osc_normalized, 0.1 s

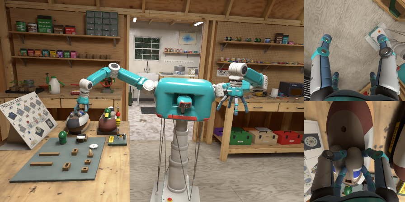R 283 -733 139, -2 -22 -97, 52 83 -20, 44, tips 0 -29 121, 28 0 121, 0 29 121, -30 0 122. L 509 248 300, 0 0 -100, 0 -100 0, 126, tips 0 73 123, 73 0 123, 0 -73 123, -73 0 123. Base. Camera 1576 -38 569, -96 -13 -23, -15 99 4

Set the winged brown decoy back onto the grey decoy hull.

[-0.061, -0.009, -0.017, -0.016, 0.003, -0.006, 0.53, 0.000, 0.000, 0.000, 0.000, 0.000, 0.000, 0.000, 0.000, 0.000, 0.000, 0.000, 0.000, 0.000, 0.000, 0.000, 0.000, 0.000, 0.000, -1.00, 0.000, 0.000, 0.000, 0.000, 0.000, 0.000, 0.000, 0.000, 0.000, 0.000, 0.000, 0.000, 0.000, 0.000, 0.000]
